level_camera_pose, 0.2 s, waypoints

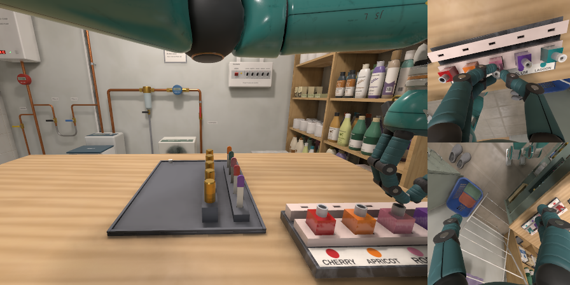R 347 -139 -130, 0 100 0, -70 0 71, 126, tips 0 -75 146, 12 74 147, -12 74 147. L 291 138 247, 0 100 0, 97 0 -23, 4, tips 0 10 146, 12 -11 148, -12 -11 147. Base. Head 45 14. Camera 238, 0 25 97, 100 0 0
R587465217500600500430500571126t500500500i500500500m500500500 L573534312500600500597500477004t500500500i500500500m500500500 B500500500 E500500

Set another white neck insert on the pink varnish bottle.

L573534312500600501597500477000t500496498i500504499m500503499 E499500
